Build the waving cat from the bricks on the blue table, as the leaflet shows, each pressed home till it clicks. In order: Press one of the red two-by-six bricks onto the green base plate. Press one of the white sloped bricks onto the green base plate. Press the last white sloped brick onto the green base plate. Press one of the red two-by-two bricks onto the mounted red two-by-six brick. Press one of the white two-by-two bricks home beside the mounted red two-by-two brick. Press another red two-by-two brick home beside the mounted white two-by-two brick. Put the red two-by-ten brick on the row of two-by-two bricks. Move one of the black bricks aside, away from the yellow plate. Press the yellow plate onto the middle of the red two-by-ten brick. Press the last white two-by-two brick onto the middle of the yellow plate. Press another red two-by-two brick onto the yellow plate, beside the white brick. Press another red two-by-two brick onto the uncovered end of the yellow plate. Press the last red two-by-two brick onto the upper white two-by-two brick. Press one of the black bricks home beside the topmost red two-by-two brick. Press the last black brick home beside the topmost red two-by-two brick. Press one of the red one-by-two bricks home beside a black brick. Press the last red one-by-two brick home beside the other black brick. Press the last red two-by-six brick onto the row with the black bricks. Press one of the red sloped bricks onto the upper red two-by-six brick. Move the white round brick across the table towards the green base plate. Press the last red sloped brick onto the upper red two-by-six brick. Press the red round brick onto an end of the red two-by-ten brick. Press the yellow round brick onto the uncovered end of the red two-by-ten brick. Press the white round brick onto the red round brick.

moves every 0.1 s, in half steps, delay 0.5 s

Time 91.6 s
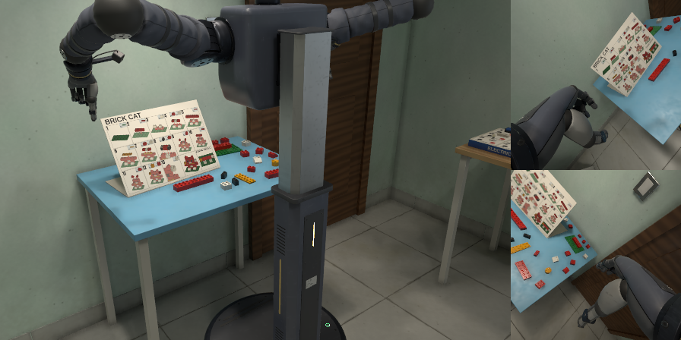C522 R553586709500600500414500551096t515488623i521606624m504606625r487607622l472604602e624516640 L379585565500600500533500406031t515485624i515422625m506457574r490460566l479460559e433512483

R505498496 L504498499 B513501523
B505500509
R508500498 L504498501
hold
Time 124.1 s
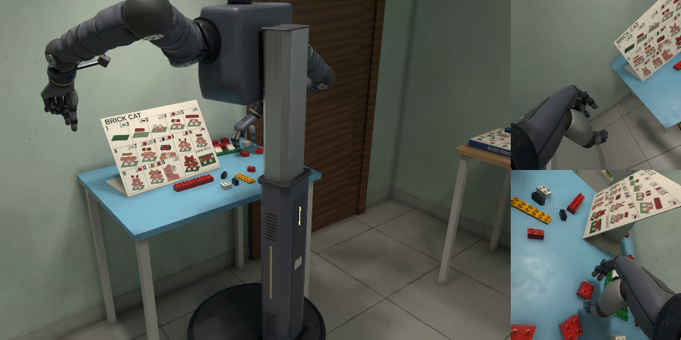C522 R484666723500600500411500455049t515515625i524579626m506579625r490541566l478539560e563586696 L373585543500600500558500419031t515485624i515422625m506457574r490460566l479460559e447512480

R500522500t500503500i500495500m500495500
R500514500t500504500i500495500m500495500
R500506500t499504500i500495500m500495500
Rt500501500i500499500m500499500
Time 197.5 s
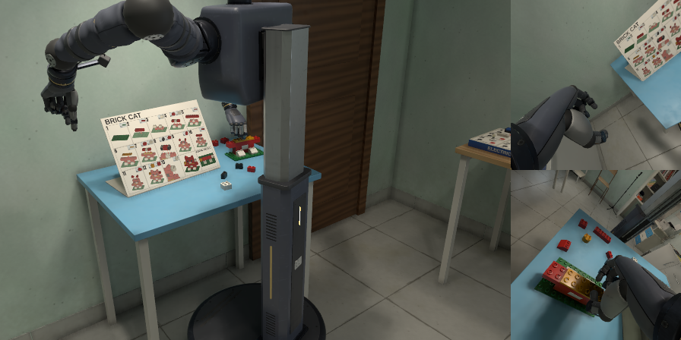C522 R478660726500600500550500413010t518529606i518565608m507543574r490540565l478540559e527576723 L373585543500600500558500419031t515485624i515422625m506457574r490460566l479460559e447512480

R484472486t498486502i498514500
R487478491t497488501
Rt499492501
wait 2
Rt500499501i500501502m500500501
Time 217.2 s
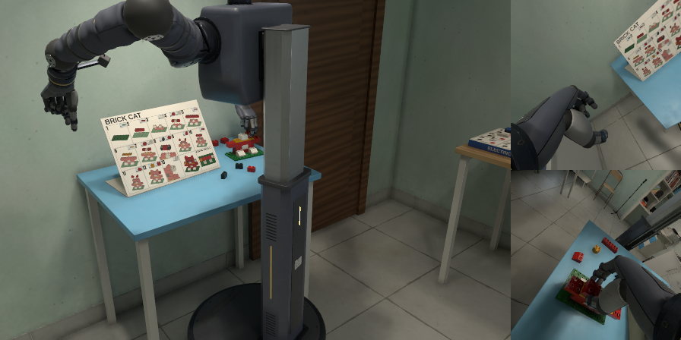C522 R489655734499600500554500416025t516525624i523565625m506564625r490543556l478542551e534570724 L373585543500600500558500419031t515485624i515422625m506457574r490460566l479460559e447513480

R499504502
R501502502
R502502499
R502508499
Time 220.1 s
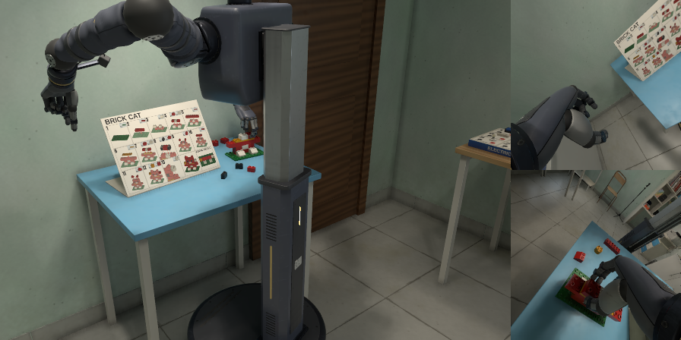C522 R489656734500600500557500418036t516520624i523571626m506570626r490543556l478542551e533571724 L373585543500600500558500419031t515485624i515422625m506457574r490460566l479460559e447513480

R480490502501538498500r500500502l500500502
R474492503499538498500
R468496503499538498500r500501502
R466498506501538498500
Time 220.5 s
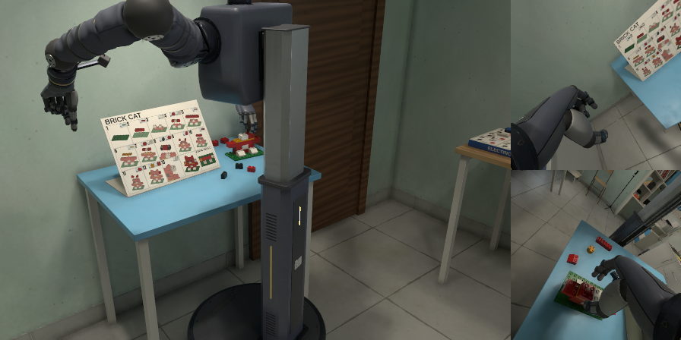C522 R489650734501600501543500410049t515514624i523578626m506579626r490540562l479539556e536568725 L373585543500600500558500419031t515485624i515422625m506457574r490460566l479460559e447513480

R463502509501538498500
R459504508499538498500e482510501
R455506511499538498500e480510502
R454508513499538498500e477512500
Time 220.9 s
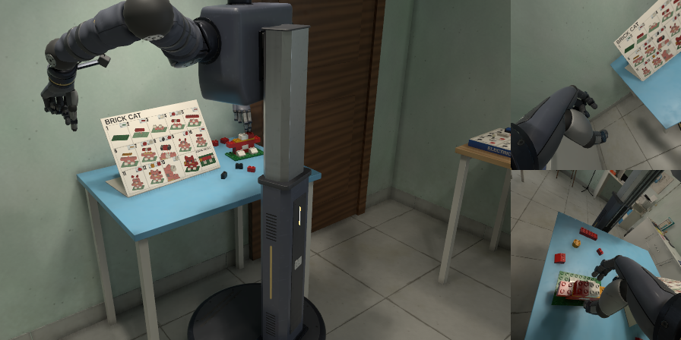C522 R484648734504600501515500401049t515515624i523578626m506579626r490539565l479539559e537568725 L373585543500600500558500419031t515485624i515422625m506457574r490460566l479460559e447513480

R451512510499538496500
R447514511499538498500
R445516512499538498500
R443516510499538498500
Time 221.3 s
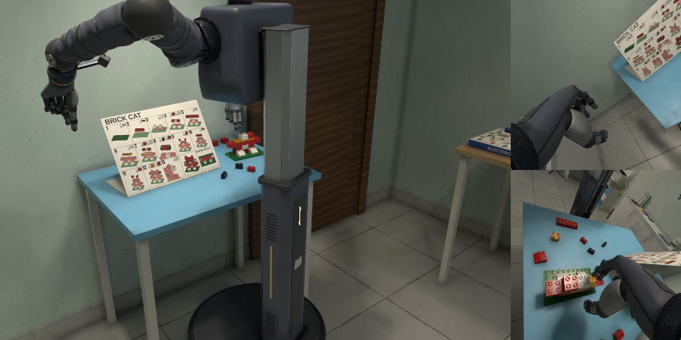C522 R476648735506600499486500401049t515515624i523578626m506579626r490540566l479539560e534570725 L373585543500600500558500419031t515485624i515422625m506457574r490460566l479460559e447512480

R440516507499538498500
R437518504499538498500
R434518500499538498500
R431518499498538499500
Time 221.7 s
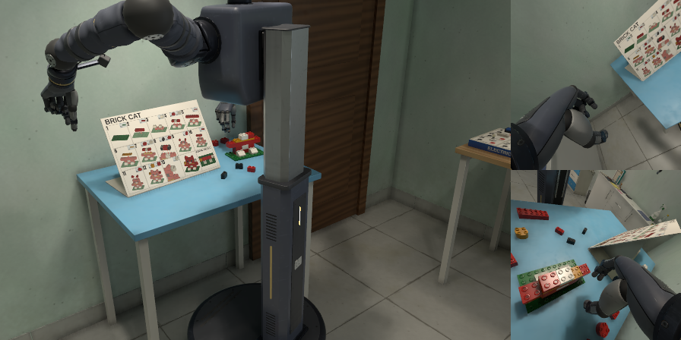C522 R466650738508600496458500409049t515515624i523578626m506579626r490540566l479539560e528573724 L373585543500600500558500419031t515485624i515422625m506457574r490460566l479460559e447512480

R427518494498538501500
R426520488500538500500
R424520482499538498500
R425520478498538499500e468514490
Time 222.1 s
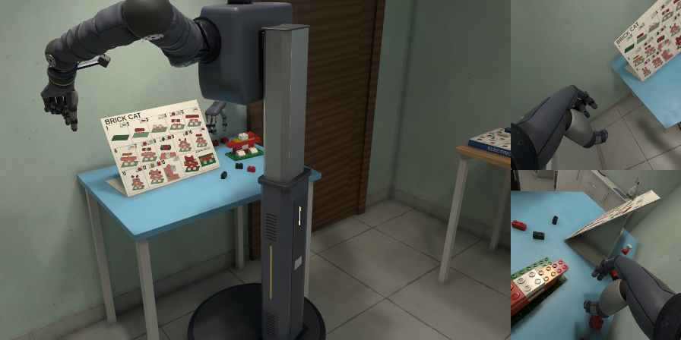C522 R452654739508599493434500425049t515515624i523578626m506579626r490540566l479539560e521578723 L373585543500600500558500419031t515485624i515422625m506457574r490460566l479460559e447512480

R424520474498538501500
R425520471498536501500
R437522470498526501500
R455524475500514500500
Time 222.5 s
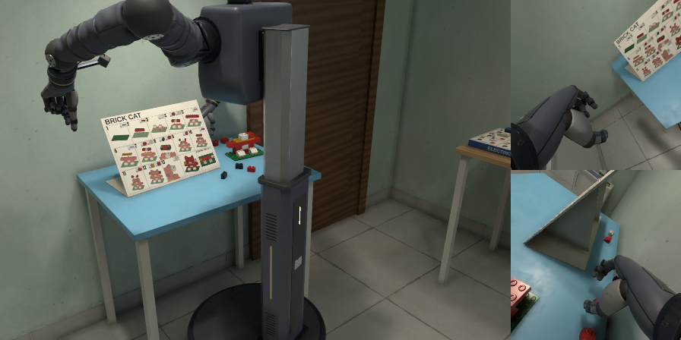C522 R437658738507599489415500447049t515515624i523578626m506579626r490540566l479539560e514582720 L373585543500600500558500419031t515485624i515422625m506457574r490460566l479460559e447512480

R477516486
hold
hold
R502500501
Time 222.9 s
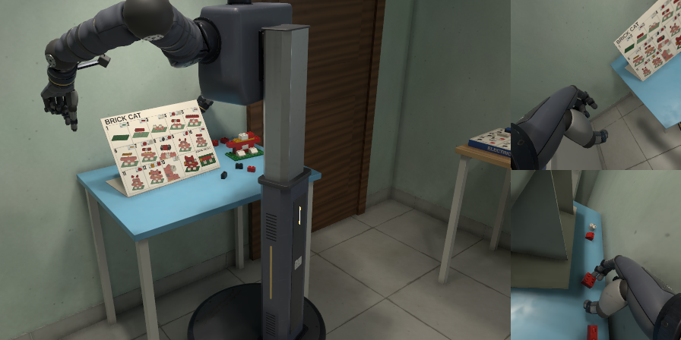C522 R420663732504599485404500473049t515515624i523578626m506579626r490540566l479539560e506586717 L373585543500600500558500419031t515485624i515422625m506457574r490460566l479460559e447513480

R501502502t500504500i501495500m500495500
R501512502t500505500
R500524500t500505500i500495500m500494500
R502530499t500504500i500494500m500494500
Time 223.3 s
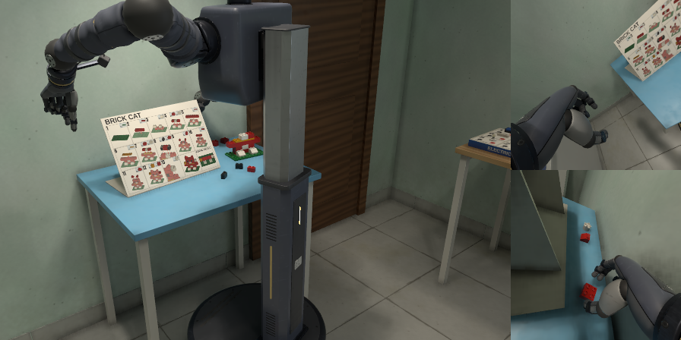C522 R414666729504599485402500479049t515515624i523578626m506579626r490540566l479539560e501588715 L373586543500600500558500419031t515485624i515422625m506457574r490460566l479460559e447513480

R502528499t500504500i500494500m500494500
R500520500t500504500i500494500m500494500
R500514500t500504500i500494500m500494500
Rt500505500i500494500m500494500
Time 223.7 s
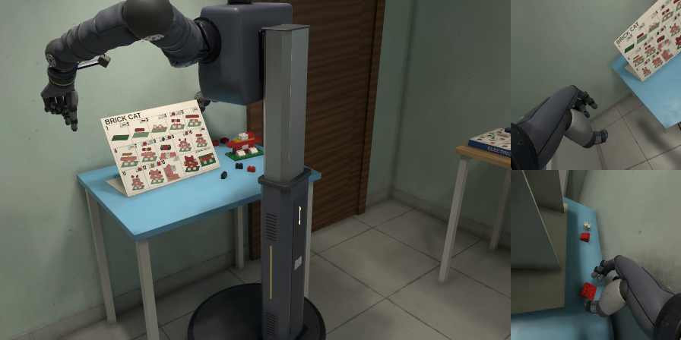C522 R414667729503599485402500479043t515517624i524575626m506575626r490540566l479539560e501589715 L373585543500600500558500419031t515485624i515422625m506457574r490460566l479460559e447513480

Rt500502499i500498499m500499499
Rt500507499i499497499m500498499r500500499l500500499
R502498501t501512497i499496498m500496497r500500497l501500497
R502472501t501513497i499495498m499495498
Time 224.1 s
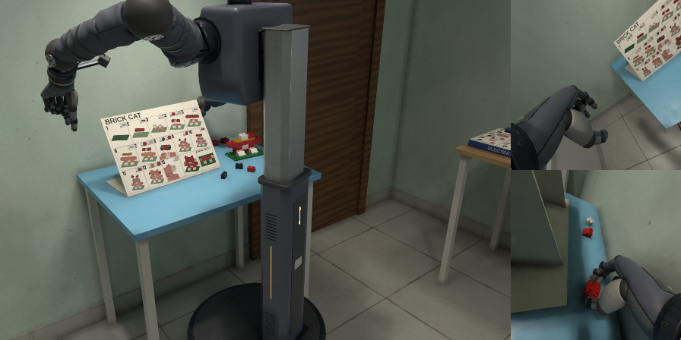C522 R414673729503599485402500479031t515522624i524568626m506568626r490540566l479539560e498591712 L373585543500600500558500419031t515485624i515422625m506457574r490460566l479460559e447513480

R507448504500502500500i499493498m499494498r500500497
R526446518500514500500r500500497l501500497
R548458528500526500500e575470530
R557466532498534501500m500494498r500500497e583468528
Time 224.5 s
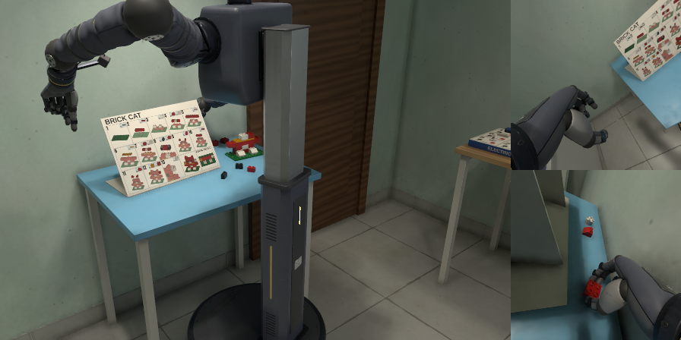C522 R414674729503599485402500479028t515523624i524566626m507566625r490540566l479539559e498591712 L373585543500600500558500419031t515485624i515422625m506457574r490460566l479460559e447513480

R558472529498536501500r500500497l500500498e581468521
R559472525500536500500
R560472522500534500500r500501497l500501498
R561472518498534501500
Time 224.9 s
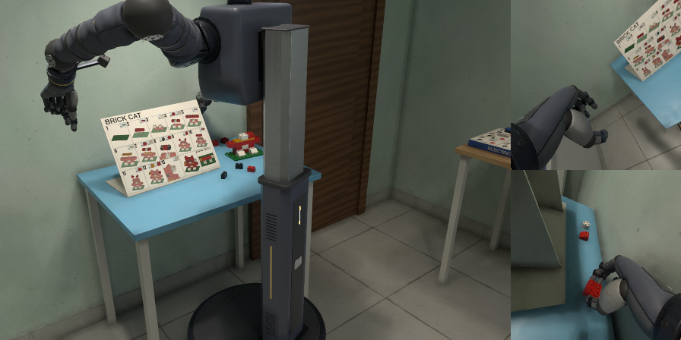C522 R416665731503599485401500483027t515524624i524566625m506566625r490540562l479539556e505588716 L373586543500600500558500419031t515485624i515422625m506457574r490460566l479460559e447513480

R563472515498536501500
R565472508500536500500r499501499l500501499
R565474502500536500500
R563474494498536501500
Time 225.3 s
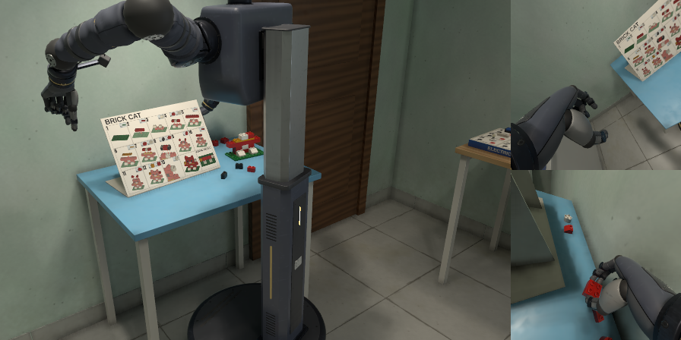C522 R429658737499599485400500509027t515524624i524566625m506566625r490540559l479539554e523580721 L373585544500600500558500419031t515485624i515422625m506457574r490460566l479460559e447512480

R563474488498536501500r500501499l500501499
R563476480499536498500
R561478474499536498500
R557482467500536500500
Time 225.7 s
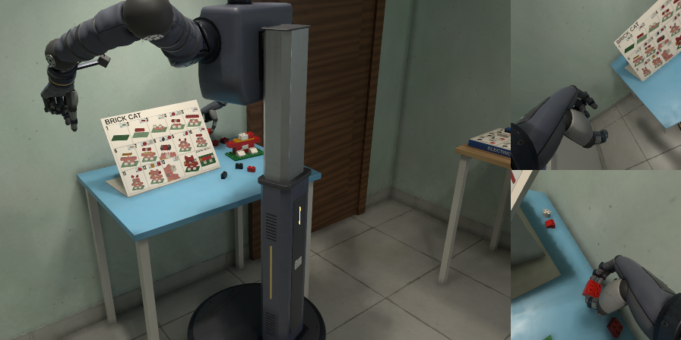C522 R443652741494599486406500535027t515524624i524566625m506566625r490541557l479540552e538571723 L373585543500600500558500419031t515485624i515422625m506457574r490460566l479460559e447512480

R554488462500536500500
R552496458498536501500
R549506459498534501500
R541518469500524500500
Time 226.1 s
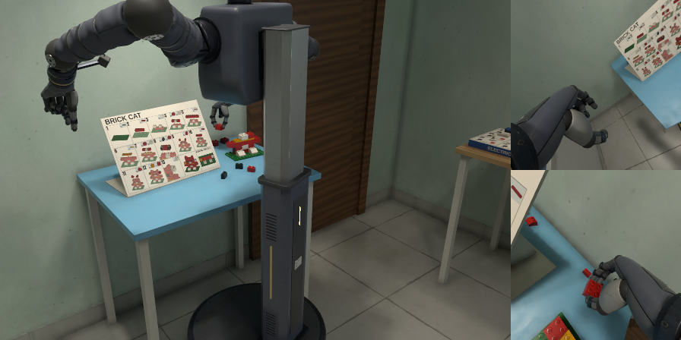C522 R457647738491599487419500558027t515524624i524566625m506566625r490542556l478542551e551562721 L373585543500600500558500419031t515485624i515422625m506457574r490460566l479460559e447512480

R530526483500512500500
R517520493
hold
hold
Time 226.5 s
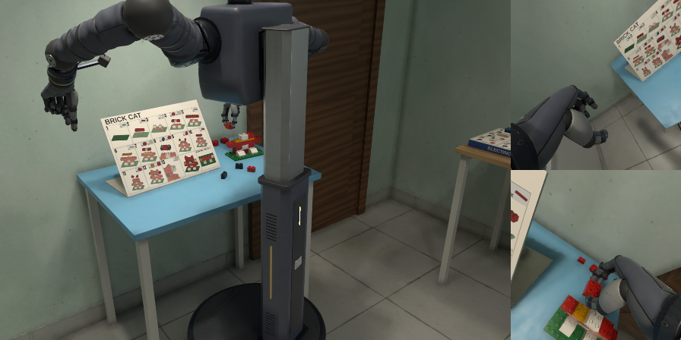C522 R469644730488599490437500578027t515524624i524566625m506566625r490542556l478542551e558553719 L373585543500600500558500419031t515485624i515422625m506457574r490460566l479460559e447512480

hold
R494500502t501521494i499489497m500490496r500501501l500500501
R493504504t503533488i498483494m499484493
R495510504t504537485i497481493m499482492
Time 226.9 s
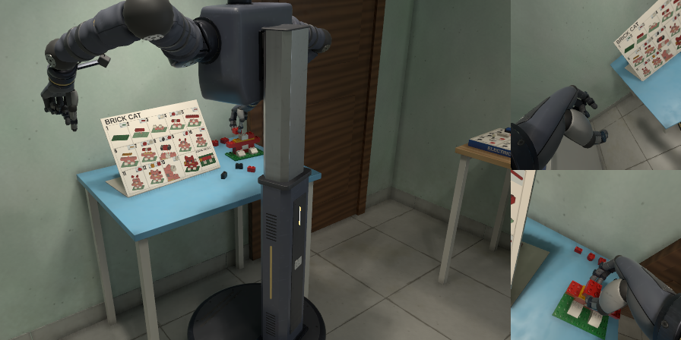C522 R475648726486599492447500585027t515524624i524566625m506566625r490542556l478542551e560554717 L373585543500600500558500419031t515485624i515422625m506457574r490460566l479460559e447512480

R498518501r500500499
R501522502l500500499
R502522501
R504518501
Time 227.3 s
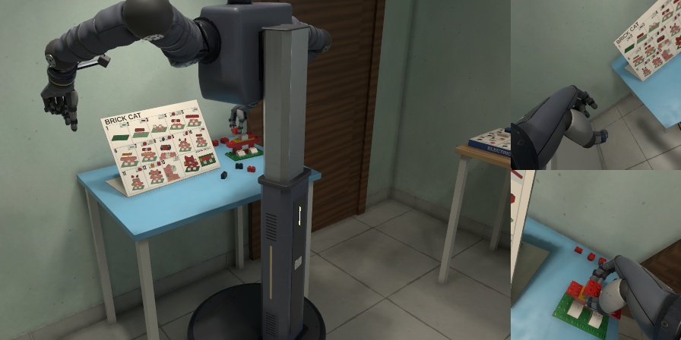C522 R474648726486599492446500584026t515524624i524565625m506566625r490542557l478542551e560554717 L373585543500600500558500419031t515485624i515422625m506457574r490460566l479460559e447512480

R502516501
R502512501
R501508502
R500504500
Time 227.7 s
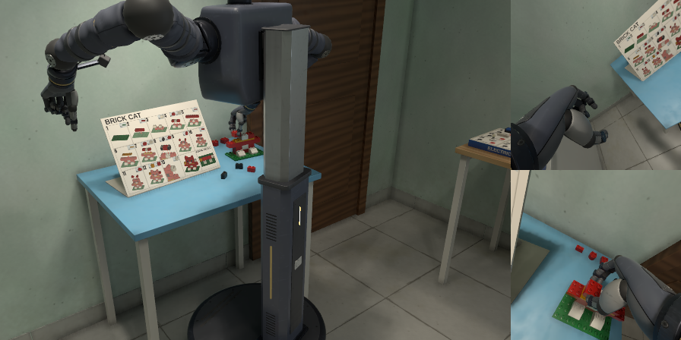C522 R474652726487599491446500584025t515525624i523565625m506565625r490543556l478542551e561559716 L373585543500600500558500419031t515485624i515422625m506457574r490460566l479460559e447512480

hold
hold
R501504498
R503504497
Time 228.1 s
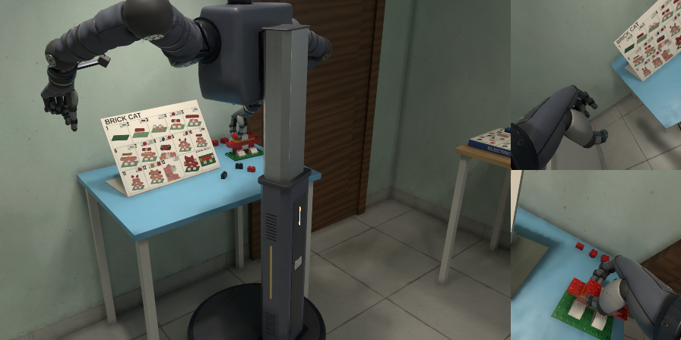C522 R475655727486599491446500584025t515525624i523565625m506565625r490543556l478542551e561562714 L373585543500600500558500419031t515485624i515422625m506457574r490460566l479460559e447512480

R501504498
R499504498
hold
R502504499
R502510499
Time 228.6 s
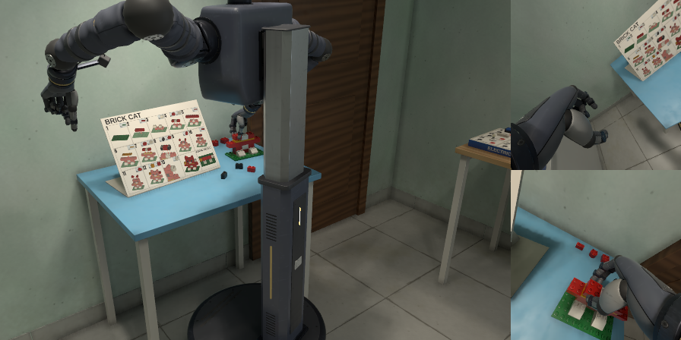C522 R475655727486599492446500584025t515525624i523566625m506565625r490543556l478542551e561562714 L373585543500600500558500419031t515485624i515422625m506457574r490460566l479460559e447512480

R499516498
R501522498
R501526498
hold
hold
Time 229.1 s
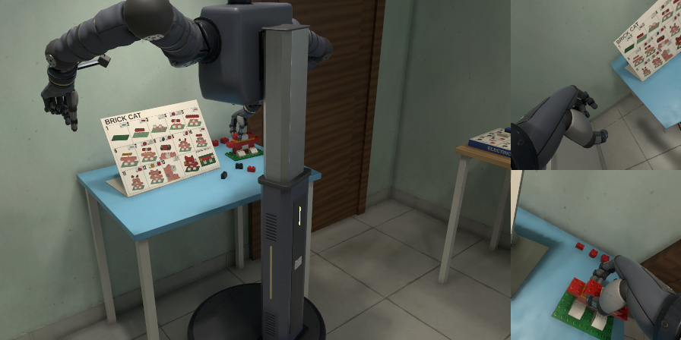C522 R475655727486599492446500584025t515525624i523565625m506565625r490543556l478542551e561562714 L373585543500600500558500419031t515485624i515422625m506457574r490460566l479460559e447512480

R501514498
R502508499
R502506499
R502502499
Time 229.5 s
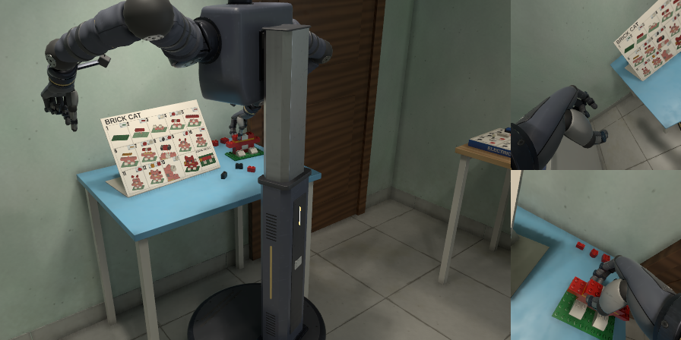C522 R474657727486599492446499584025t515525624i523565625m506565624r490543556l478542551e561564713 L373585543500600500558500419031t515485624i515422625m506457574r490460566l479460559e447512480

hold
hold
R502502499t503528491i499485496m500486495
Rt501510498i500495499m500495499
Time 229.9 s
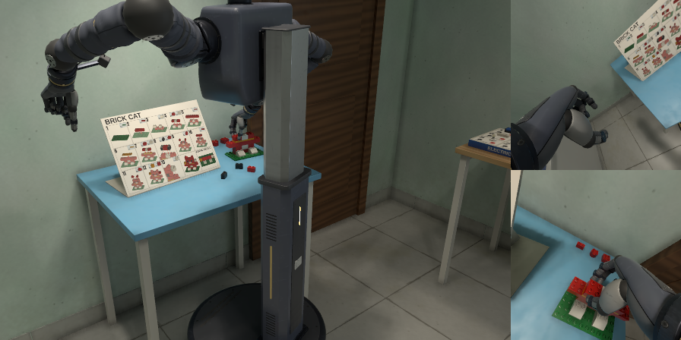C522 R474656727486599492446500584025t515525624i523565625m506565624r490543556l478542551e561563714 L373586543500600500558500419031t515485624i515422625m506457574r490460566l479460559e447513480

R501500498t500499500i500501500m500501500
Rt500498500i499502500m499502500
Rt500497500i499503500m500503500
R500496500500498500500t500497500i500504500m500504500
R497472505t500491500i500511500m500511500r500500503l501498504
R494450514501498498500t500493500i501509500r500499504l500499503
R482462545503494495500m500507500r500498507l501498506
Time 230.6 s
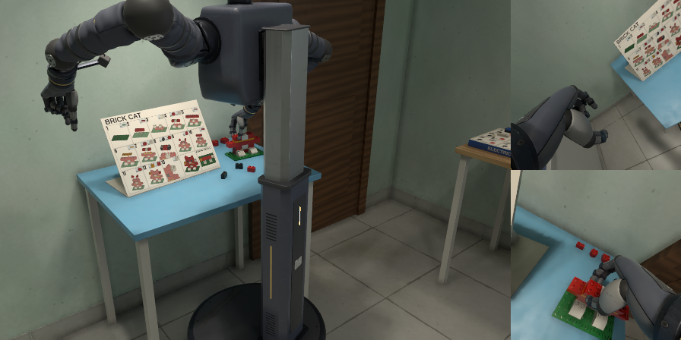C522 R475656726486599492446500584028t515523624i523566625m506566625r490543556l478542551e561563714 L373585543500600500559500419031t515485624i515422625m506457574r490460566l479460559e447512480

R468484576504490493500i501502500r500499504l500499503
R461504590504490493500r500500504l500500503
R461518590507490494500r500500502l500500502
R463528590507490494500t500501500r500500502
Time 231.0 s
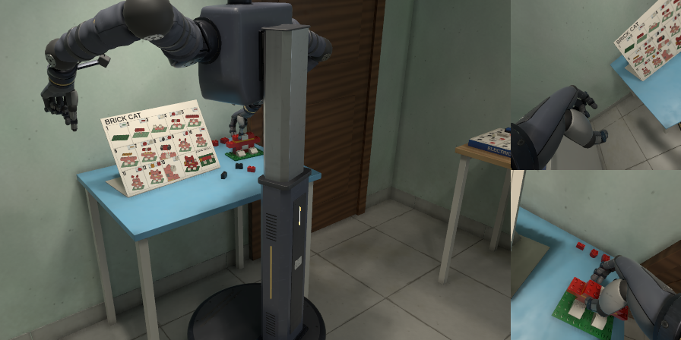C522 R475654727486599491446500584038t515519624i523572625m506572625r490542556l478541551e561560715 L373585543500600500558500419031t515485624i515422625m506457574r490460566l479460559e447512480

R464534585506488492500r500500502
R466544578508488491500r500500502l501500501
R472552568509490493500r500499501
R480552547505494496500
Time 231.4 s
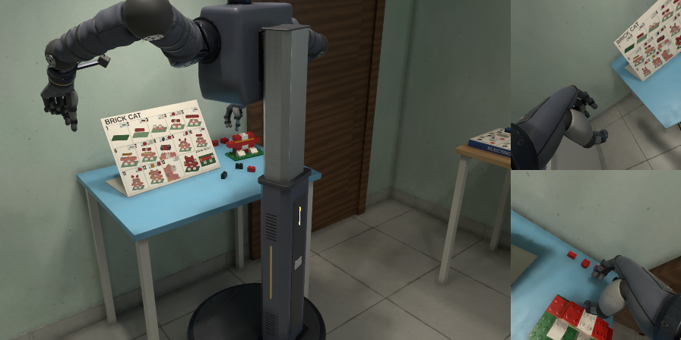C522 R469649741492599493441500581049t515514624i524578625m506579625r490541563l478540557e557560718 L373585543500600500558500419031t515485624i515422625m506457574r490460566l479460559e447512480

R491546526503496497500l500500501
R498528509
R499508504
Rm500504500
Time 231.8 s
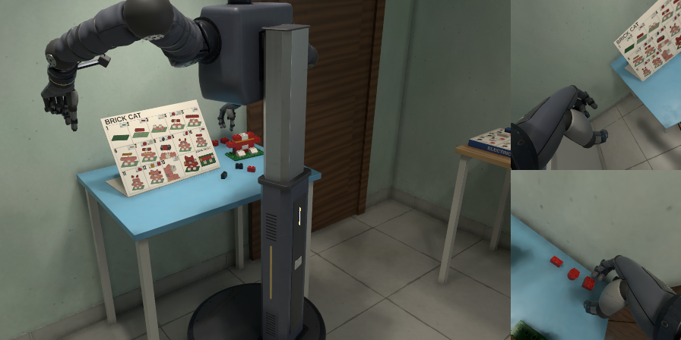C522 R461657759498600497434501576049t515515624i524578625m506579625r490541565l478539558e546571719 L373585543500600500558500419031t515485624i515422625m506457574r490460566l479460559e447512480

hold
R499504504t500504500i500496500m500497500
R498512507t500505500i500495500m500495500
R498524507i500495500m500495500
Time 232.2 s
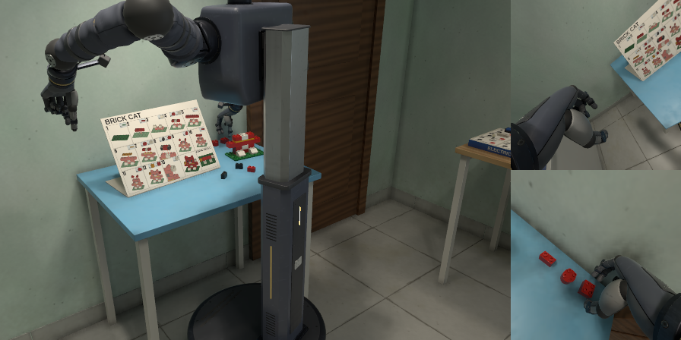C522 R459666766500600500432500573047t515515624i524578625m506576625r490540566l479539559e539578718 L373585543500600500558500419031t515485624i515422625m506457574r490460566l479460559e447512480

R497530505t500504500i500495500m500495500
R499530502499502498500t500503500i500495500m500496500e485510498
R500522500t500503500i500495500m500496500e487506499
R502514499t500503500i500495500m500501500e493506498
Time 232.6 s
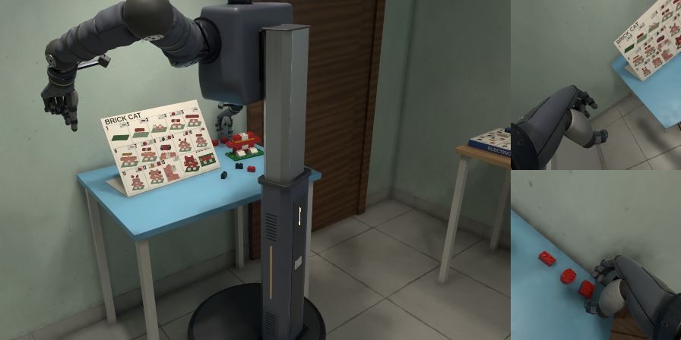C522 R459666766499600501432499573046t515516624i524578625m506575625r490540566l479539560e539579718 L373585543500600500558500419031t515485624i515422625m506457574r490460566l479460559e447512480

R502508499t500499500i500495500
Ri500495500
Rt500501500i500499500m500499500
R500496500t501507499i500499499m500498499r500500499l500500499
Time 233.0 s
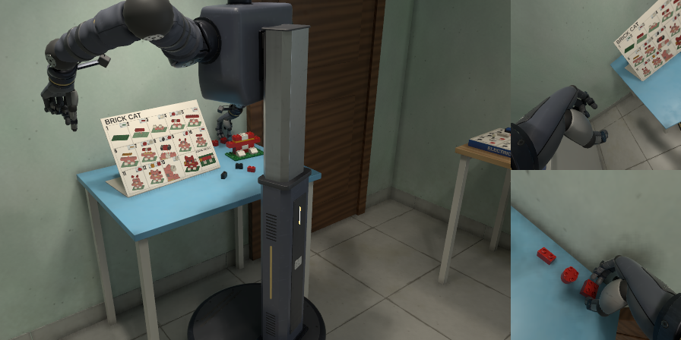C522 R458672767500600500432500573033t515521624i524571625m506567625r490540566l479539560e535582717 L373585543500600500558500419031t515485624i515422625m506457574r490460566l479460559e447513480

R501470498t501512498i499498499m500496499r500500497l500500497
R505440495500502500500t501513498i499495499m500495499l501500497
R516422477500506500500t501511498i499494499r500500497
R530418454498510501500i499493498m500494498r500500497l501501498
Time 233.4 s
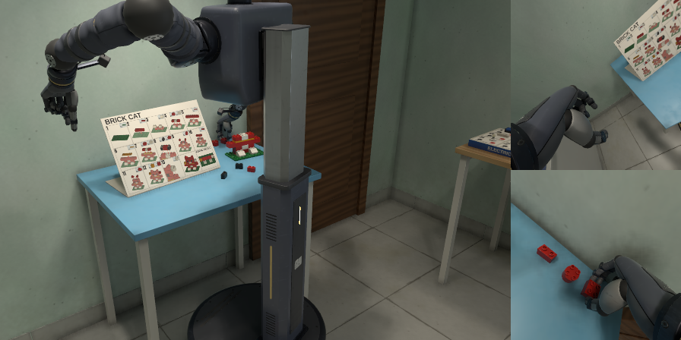C522 R458673767500600500432500574031t515520624i524566626m506567625r490540566l479539560e534582717 L373585543500600500559500419031t515485624i515422625m506457574r490460566l479460559e447512480

R540424437498510501500t500510498l501500498
R544434429500510500500r500500497l500500498
R549446424500512500500r500500497l500500498
R554456418498512501500
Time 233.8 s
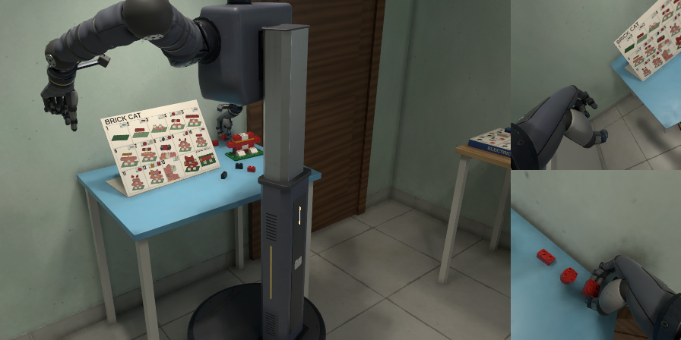C522 R458667767500600500433500574028t515524624i524566626m506566625r490540563l479540557e538579718 L373585544500600500558500419031t515485624i515422625m506457574r490460566l479460559e447512480

R554468414498510501500t501511498r500501498l500501498
R553480416500510500500
R541502434499508498500
R527518457498504499500r499501499l500501498
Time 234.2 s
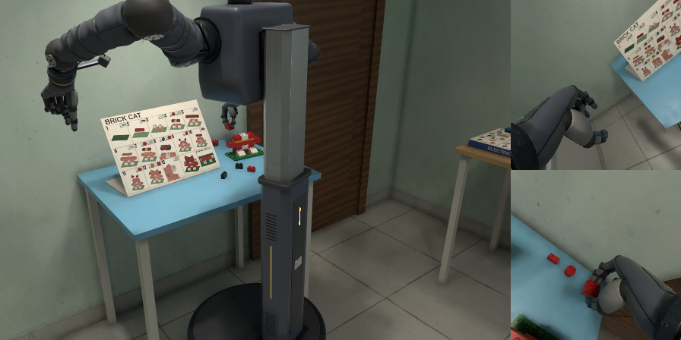C522 R467651754500600501439500579027t515523624i524565625m507565625r491540560l479540555e552565719 L373585543500600500558500419031t515485624i515422625m506457574r490460566l479460559e447512480

R515518479
hold
Rr500501499
hold
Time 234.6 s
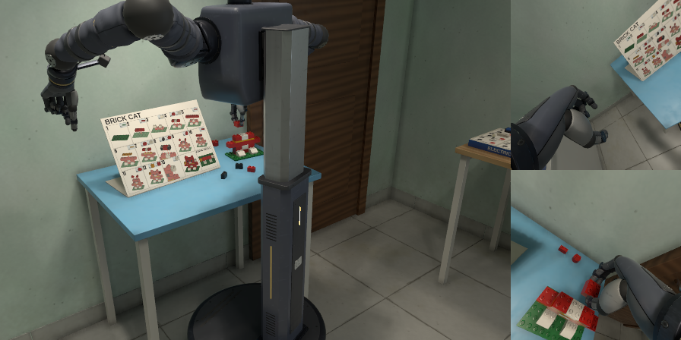C522 R478643736499600501445499584027t515523624i524565625m507565625r491541558l479541553e558548720 L373585543500600500558500419031t515485624i515422625m506457574r490460566l479460559e447512480

R500500500t502515497i499493499m499493498r500501500l500500501
R501506502t503527492i498487496m499488495
R501510504t504537486i498482494m499483493
R501514502i498481493m499483492
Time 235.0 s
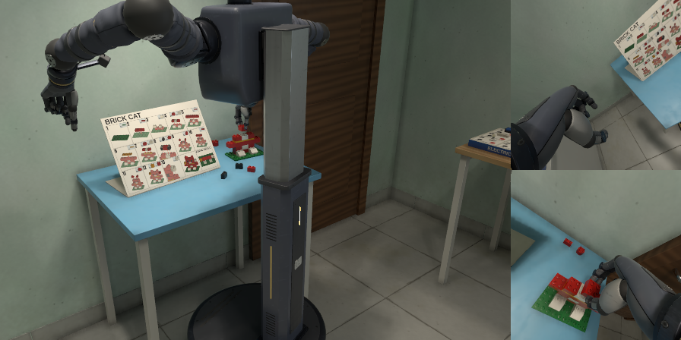C522 R482646731500600500447500585027t515523624i524565625m507565625r490541557l478542551e558548720 L373585543500600500558500419031t515485624i515422625m506457574r490460566l479460559e447512480

R501514502t504537485i498480493m499481492r500501499
R500512500i497480493l500500499
R500510500
R500508500
